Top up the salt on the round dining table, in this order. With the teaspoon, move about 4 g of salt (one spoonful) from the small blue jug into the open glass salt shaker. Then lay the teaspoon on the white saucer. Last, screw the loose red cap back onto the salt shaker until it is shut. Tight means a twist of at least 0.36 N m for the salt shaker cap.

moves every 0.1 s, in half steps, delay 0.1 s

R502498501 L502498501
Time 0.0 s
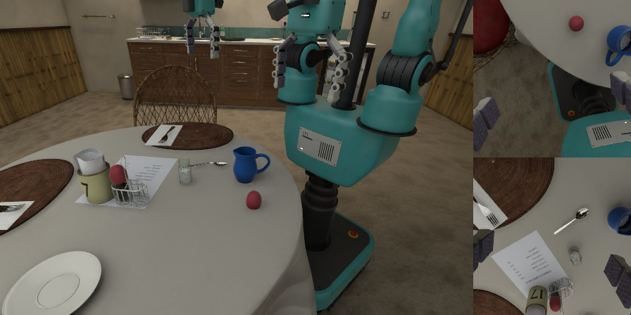C530 R471528456500600500564500423116e562445508 L531534376500600500436500577116e615445436

R502502501 L502502501
R502514501e498516499 L502514501e498516499
R502530501e498534499 L502530501e498534499
R502548501e498548499 L502548501e498550499
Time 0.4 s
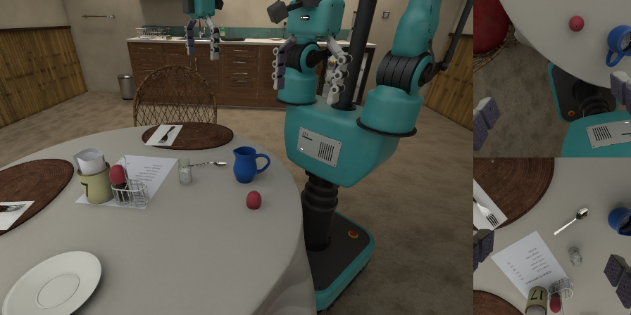C530 R471530456500600500564500423116e562445508 L531536376500600500436500577116e614445436

R502560501e496554499 L502560501e497554497
R502558501e496554499 L502558501e497554497
R502554501e498554499 L502556501e497554497
R503550503e498554499 L501552503e498554499
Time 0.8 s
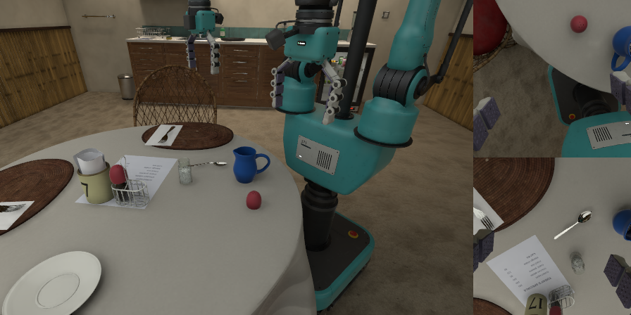C530 R471540456500600500564500423116e562454508 L531546376500600500436500577116e614454436

R503550503e498554499 L503550503e498554499
R502550501e498554499 L501550503e498554499
R502548501e498554499 L502546501e500554500
R502538501e500554500 L502538501e502554501
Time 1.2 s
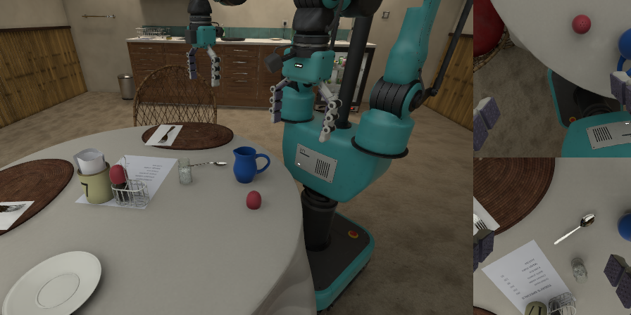C530 R471549456500600500564500423116e562463508 L531555376500600500436500577116e614463436

R502522501e500538500 L502522501e502538501
hold
hold
hold
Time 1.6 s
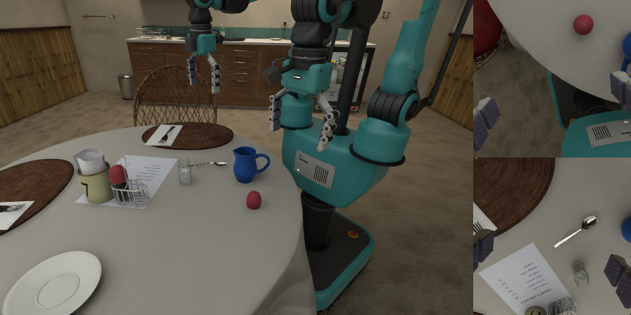C530 R471553456500600500564500423116e562470508 L531559376500600500436500577116e615470437

R501516504497524484500 L482500517503530499460
R498532508491548468500 L460502533505562497460
R495544509489566457500 L443504547508584494460
R493546510487570454500 L437506551508592494460
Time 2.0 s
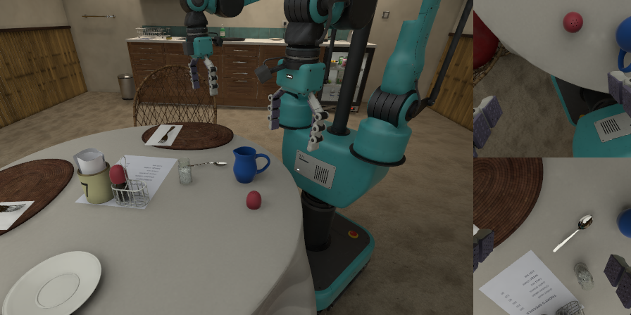C530 R471556457511599496550492414116e559470506 L527560379501600502453499588104e613470435

R497544510488570452500 L439510554510592495460
R497544510488570452500 L441512555511592497460
R497544510488570452500 L441516553513592498468
R493544508488570452500 L439518552513592498500
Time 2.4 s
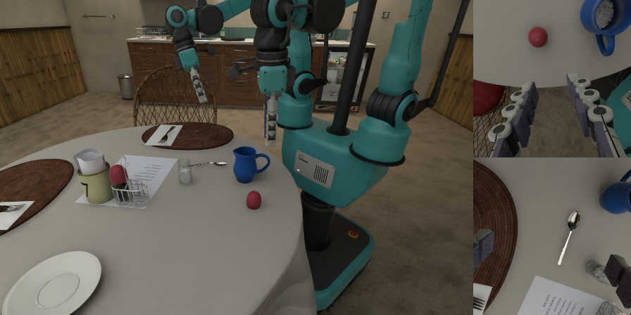C530 R470565458533592480506476403116e546471502 L516562388507600505506494600029e605471432

R494544506488570452500 L440520550513592498500
R494544506488570452500 L440522550515592499500
R496542507490570453500 L440524550515592499500
R493542508490572453500 L441526553517592499500
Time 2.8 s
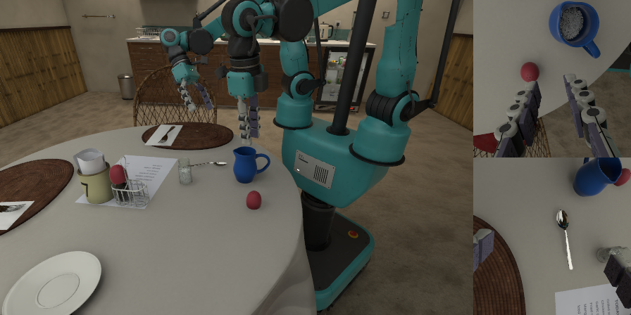C530 R468573459544579457459474412116e533474501 L505566397512599508556486581029e594473429

R493542508488572452500 L441526553519592500500
R491544508488572452500 L442528551519592500500
R493544508488570452500 L440530550519592500500
R494540506489566455500 L440532550521592500500
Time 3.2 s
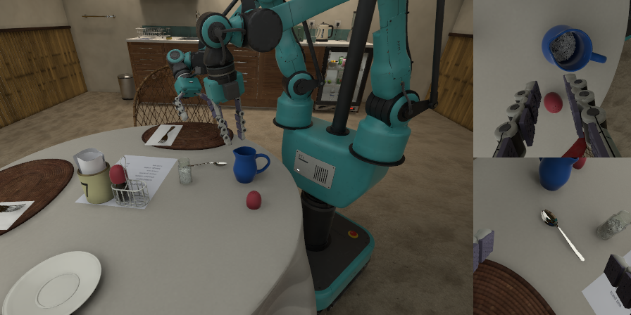C530 R467581461540562433421487440116e522478505 L495571406518598510590479539029e583477428

R496526505493546468500 L440534550523590501500
R499512502497524484500 L442536549523590501500
L442538549523590501500
L442538549525590502500
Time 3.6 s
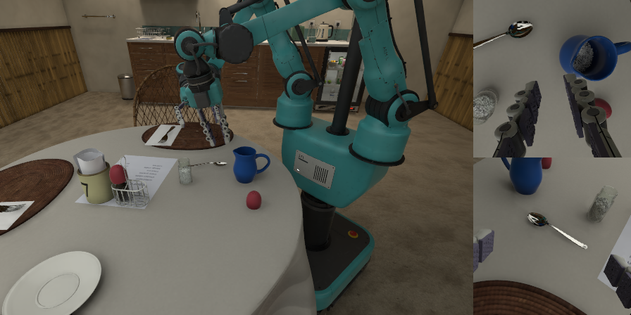C530 R466586461532553421407500462116e515482508 L484577414524596511596478484029e570484428

R502496501500500500500 L439540552525590500500
L440542550527590500500
L439546552527590500500
L440550550530588499500
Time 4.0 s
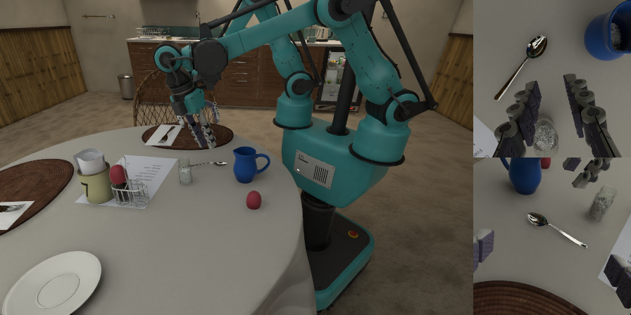C530 R466586461532553421407500463116e515482508 L473585423531595511574483435029e557494429

L440554550530588499500
L445554548530584499500
L462538534521560500500
hold
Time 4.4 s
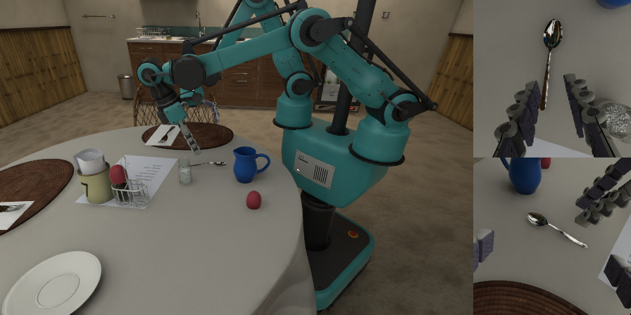C530 R466586461532553421407500463116e515482508 L463594431537592509532497405029e544508432

hold
hold
hold
hold
hold
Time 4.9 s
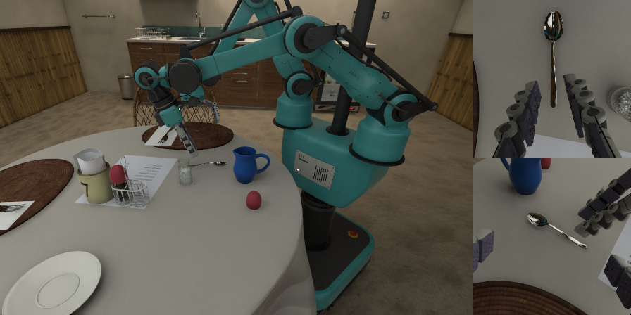C530 R466586461532553421407500463116e515482508 L462596432538592509524500403029e541512433

hold
R504494499 L504494499
L504492499
hold
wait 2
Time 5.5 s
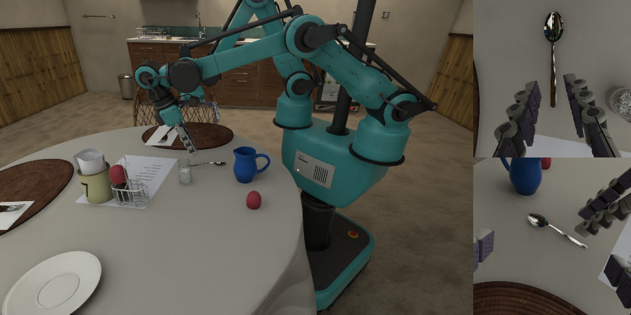C530 R466585461532553421407500463116e515482508 L462595432537592509524500403029e542511433

L516524501502502501492
L530548503502502501491
L530558503
L522550505
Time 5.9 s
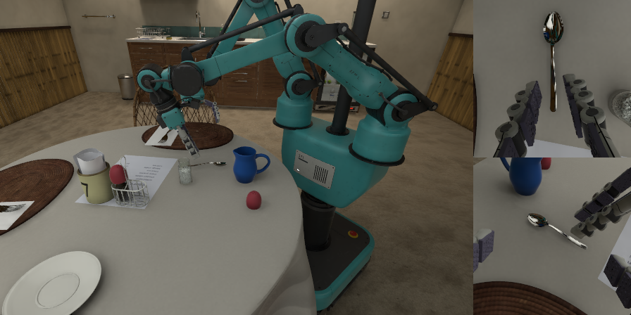C530 R466585461532553421407500462116e515482508 L464599433537592509524500403021e542511433

L511534504
L506524502
hold
hold
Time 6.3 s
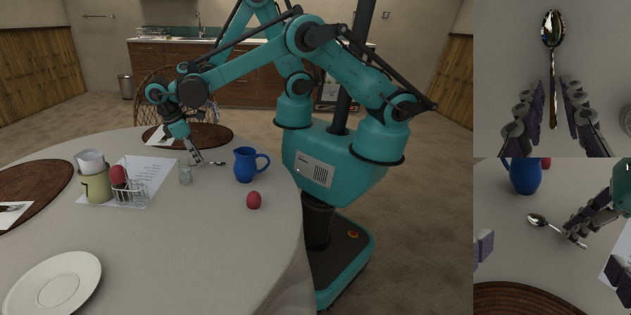C530 R466585461532553421407500463116e515482508 L466606433537592509524500403020e542511433

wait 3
L503498499
L503500499
L503502499
L502504501
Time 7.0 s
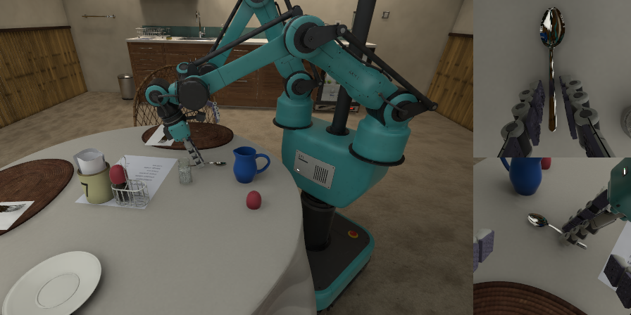C530 R466585461532553421407500463116e515482508 L466607433537592509524500403020e541512433

L502496501
hold
hold
hold
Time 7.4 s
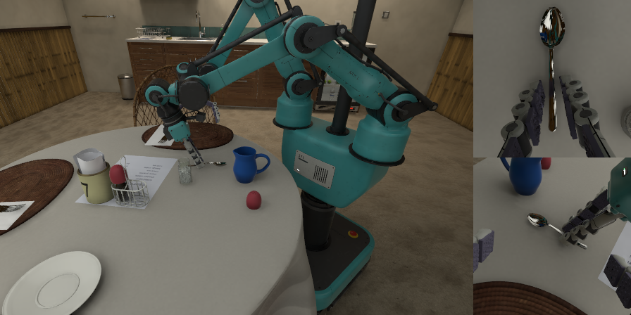C530 R466585461532553421407500463116e515482508 L466608433537592509524500403020e541512433

hold
hold
L503498499
L503498499500500500490
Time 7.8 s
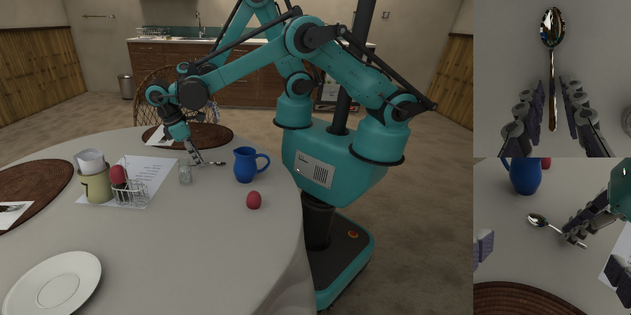C530 R466585461532553421407500463116e515482508 L466607433537592509524500403020e541512433

L503498499500500500490
L502498501500500500490
L502498501500500500490
hold
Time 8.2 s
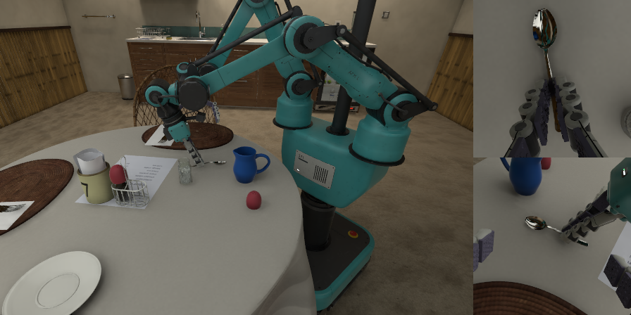C530 R466585461532553421407500463116e515482508 L466608433538592509524500403007e541512433

hold
hold
hold
hold
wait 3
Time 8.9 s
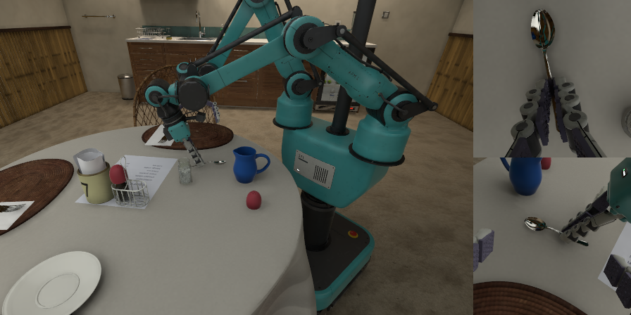C530 R466585461532553421407500462116e515482508 L466608433538592509523500403006e541512433

hold
L504468499
L507442498497494501500
L518428491487470502500
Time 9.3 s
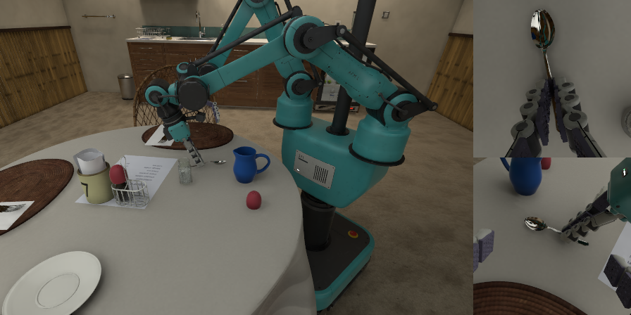C530 R466585461532553421407500463116e515482508 L466607433538592509523500403006e542512433

L532432485474442502500
L545442477468422502500
R506498494500498500500 L553446473463412503500
R527502467500488500500 L555448471463410503500
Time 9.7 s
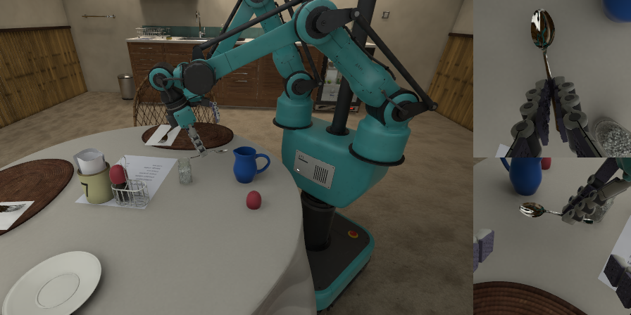C530 R466585461532553421407500462116e515482508 L470596431534594508549490413006e549502433

R552506435500478500500 L553448473465408506500
R570510411500470500500 L553448473467408506500
R577510403500466500500 L553446473468406507500
R577510403499464502500 L553446473468406507500
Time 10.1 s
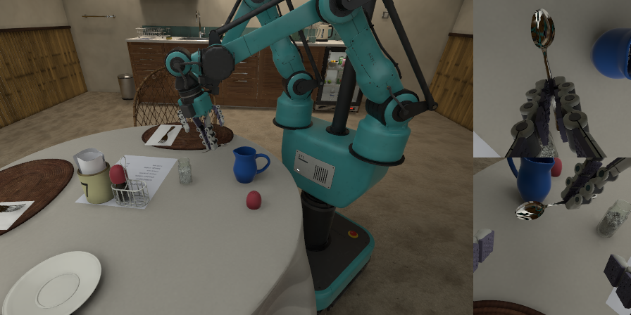C530 R472587453540553425412500453116e515482504 L479587426527596505586478454006e561490433

R579512403499464502500 L550446474470406507500
R579512403500464500500 L552448475470406507500
R573510408500468500500 L553448473472406510500
R552506435500476500500 L553446473474404510500
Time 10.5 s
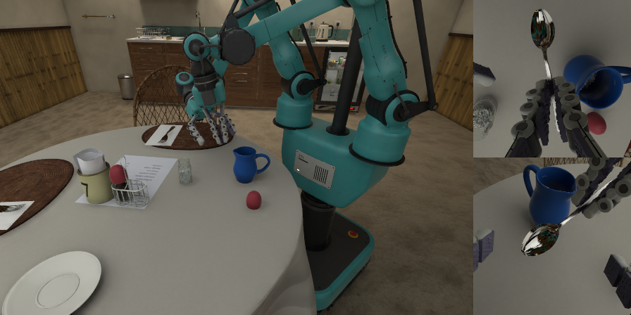C530 R485589436554553435423500436116e514483494 L487579422521598501597479510006e573481433

R530502465 L553446473475404513500
L552446475477404514500
L552448475479404514500
L551448472481404515500
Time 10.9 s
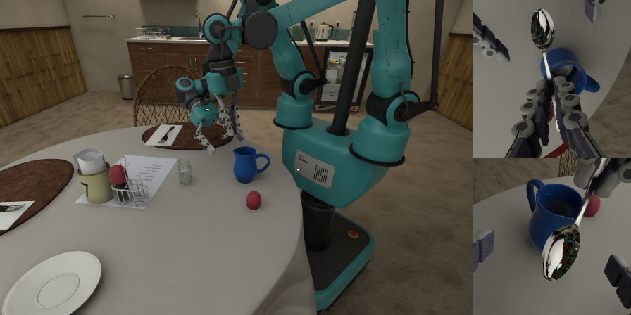C530 R492590428561553441431500428116e514484489 L496570417515599497577491563006e587475434

L553448471482404515500
L553446471482404517500
L553446473484404518500
L552446475485404520500
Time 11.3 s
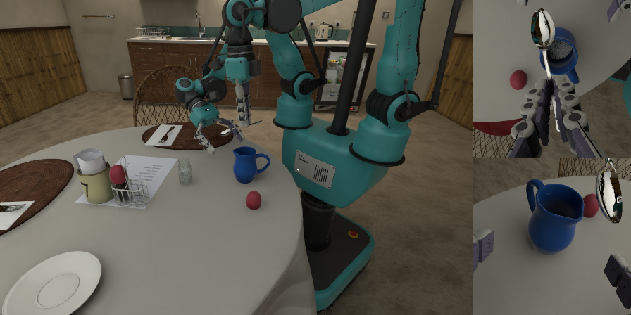C530 R492590428561553441431500428116e514485489 L505561412509599492531505595006e601471435

L553446473487404521500
L553448473487404521500
L550450474490410520500
L537464482491436514500
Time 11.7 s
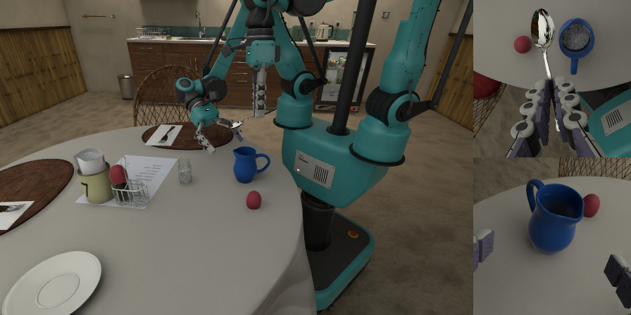C530 R492590428561553441431500428116e514485489 L513553408502599487474513596006e615470437

hold
hold
hold
hold
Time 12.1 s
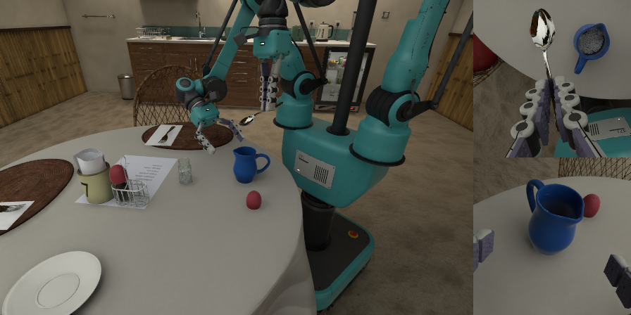C530 R492590428561553441431500428116e514485489 L517548405500599484448514584006e621470439

hold
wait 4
R524522478
R545546458
R558558443
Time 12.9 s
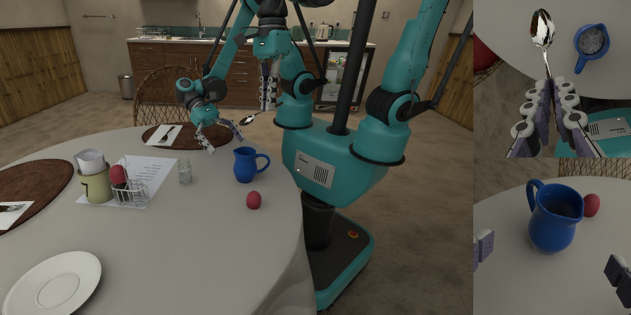C530 R493591427561553441431500428116e513485488 L517548406501599484448514584006e621470439

R557556445
R551544453
R541534463
R529520476
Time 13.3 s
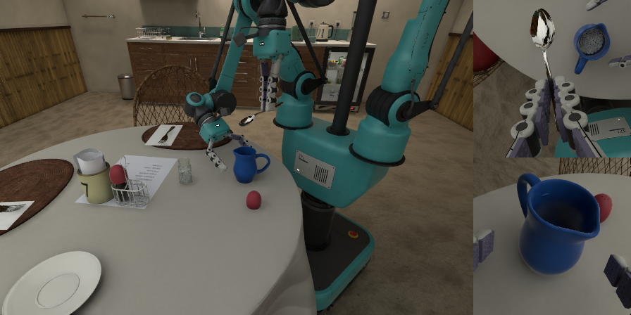C530 R502601418561553441431500428116e510490480 L517549405501599484448514584006e621470439

hold
hold
R502498501500500500460
R500496500500500500460
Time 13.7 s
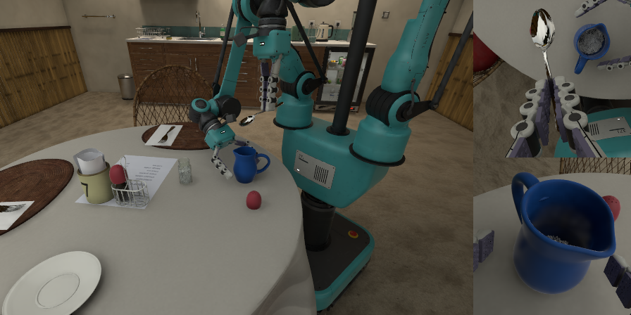C530 R505604415561553441431500428116e509492477 L517548405501599484448514584006e621470439

R500496500500500500460
R500496500499500502460
R502498501499500502466
hold
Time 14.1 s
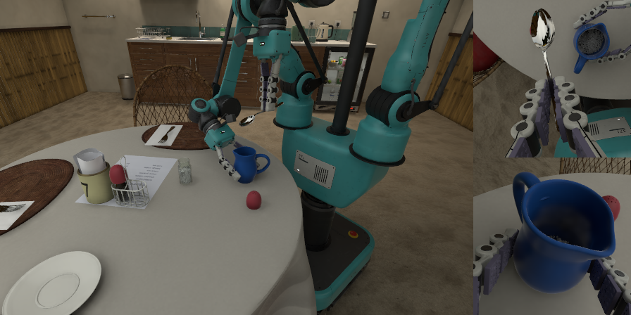C530 R505604415561553441431500428076e509492477 L517549405501599484448514584006e621470439

R502498501
hold
hold
hold
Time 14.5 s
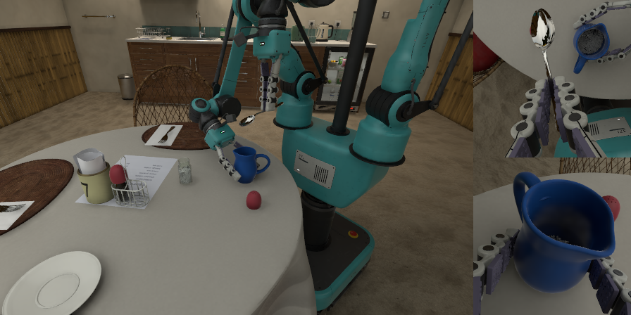C530 R505604415561553441431500428073e509491477 L517549405501599484448514584006e621470439

R501468498499502502500
R497440495494502506500
R479424472483504522500
R459426449469508536500
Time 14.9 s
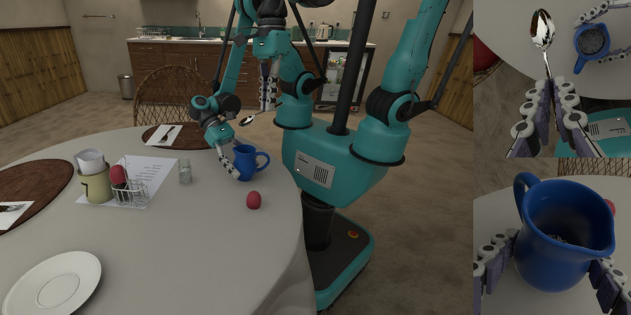C530 R505600414560554440430498428073e512489479 L517549405501599484448514584006e621470439

R445434430460510548500
R438436426455510551500 L502498501501498503500
R438436426454510552500
R438434426453512554500
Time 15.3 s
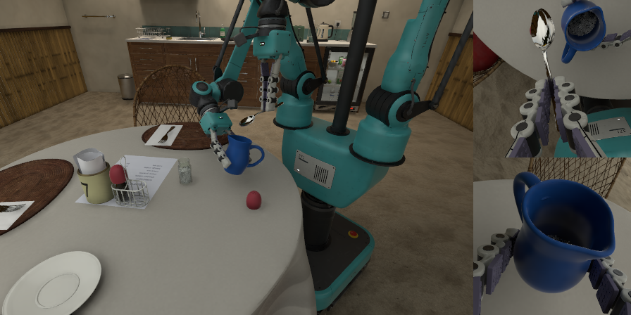C530 R497589404544553428432468434073e522482483 L517549405500599484448514584006e621470439

R440434426453512554500 L502496501
R440434426453512554500 L499494502
R438434426453512554500 L492494498504500495500
R438434426453512554500 L480492490508500488500
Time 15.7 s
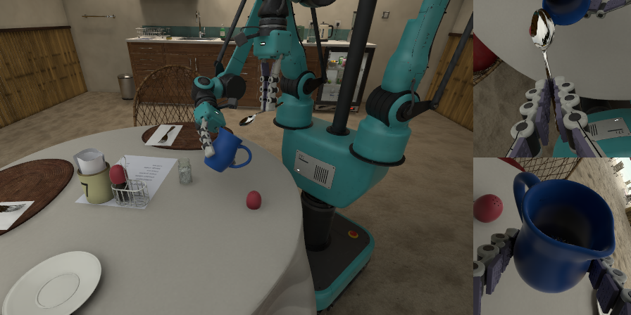C530 R486579392524543413444433451073e525480483 L517548405500599484447513584006e621470439

R437434427453512554500 L460490473512500483500
R442438431456512551500 L443488461512500481500
R458454453469508536500 L453490468
L474494481
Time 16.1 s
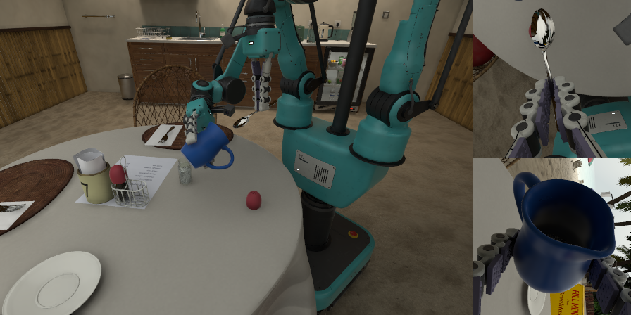C530 R476568379508523403467409475073e524482480 L512547402508599490448513584006e609470436

hold
R502492501 L504496501
hold
hold
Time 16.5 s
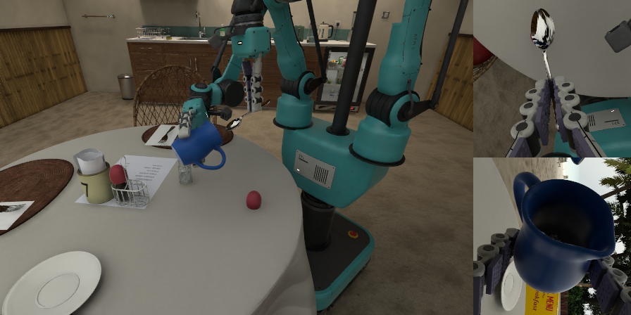C530 R473565376504517402475405482073e523483478 L508547400511599492448513585006e604471434

R502496501498500499500
hold
L501494503
R502496501
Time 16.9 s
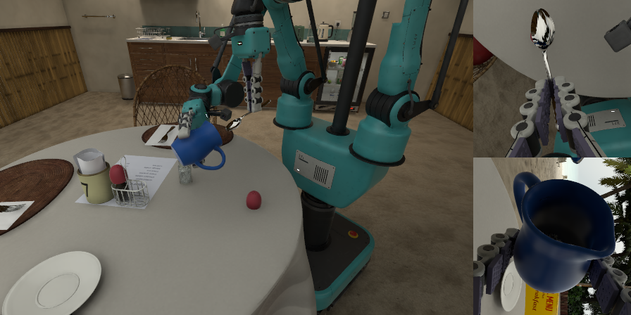C530 R473566376504516401474405483073e522483478 L508547400511599492448513585006e604471434

hold
hold
L502498501
hold
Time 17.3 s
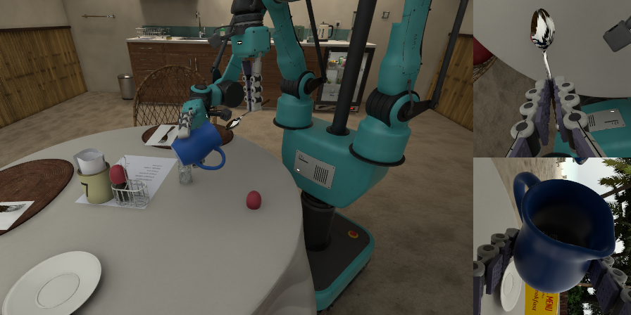C530 R473566376504516401474405483073e522483478 L508547400511599492448513585006e604471434

hold
hold
hold
hold
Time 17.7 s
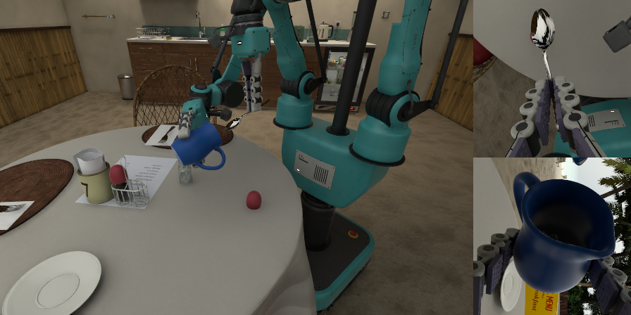C530 R473566376504516401474405483073e522483478 L508547400511599492448513585006e604471434

hold
L481502486504500493500
R504494499 L461510471509500486500
L447516462510500482500
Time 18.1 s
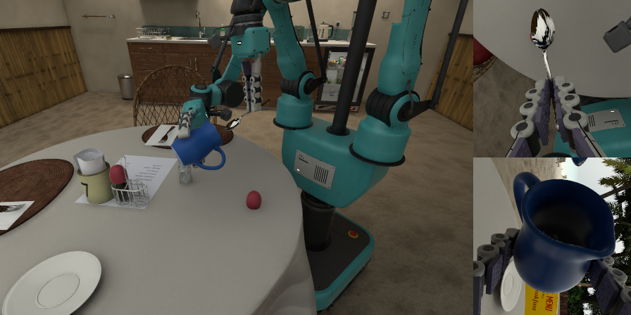C530 R473566376504516401474405483073e522483478 L507547399511599492448513585006e602471434

L446518464509500486500
L455518471
R503494503499500504500 L462518475
R504496501496500505500 L467520477
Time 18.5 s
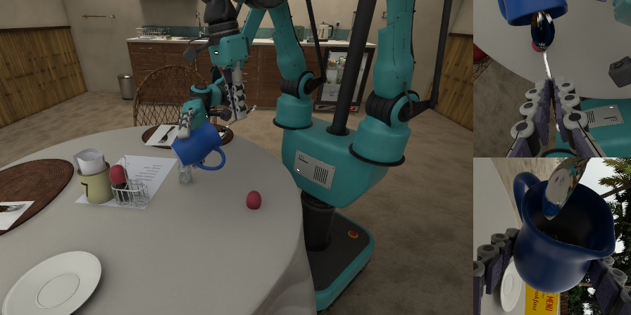C530 R473566376504516401474405483073e522483478 L498550393520598497449513585006e587476428

R502496501496500507500 L471520480496500505500
R502496501496500507500 L476522484493500510500
R502494501495500509500 L481524488489502515500
R504494501493500510500 L488526492487502521500
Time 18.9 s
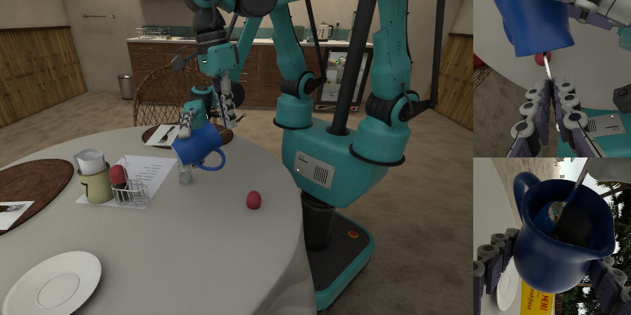C530 R473566376504515401478404485073e522483478 L493554389519598496449513585006e582478426

R502496501492500512500 L492524493484500522500
R502496501489500513500 L497520497486500523500
R502496501491500516500 L501516498487500521500
R502496501489500515500 L502514501488500519500
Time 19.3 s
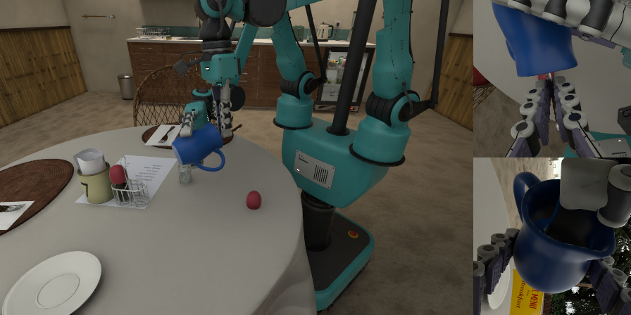C530 R473565376503510401484402489073e520485476 L490559388507599488448514584006e586476428

R502496501491500516500 L504512501488500517500
R502496501489500515500 L504512501488500517500
R502496501488500517500 L504514501488500517500
R502496501488500517500 L502514501488500519500
